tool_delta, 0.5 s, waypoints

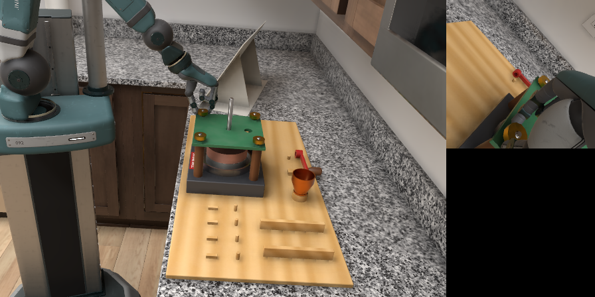R -22 470 1057, 4 100 0, 99 -4 12, 10, tips 14 30 124, 18 64 125, 6 46 62. Base. Camera 1556, 4 49 87, 100 -8 0

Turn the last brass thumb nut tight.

R492500499500508514490t511542478i505462479m500500500 B500500500
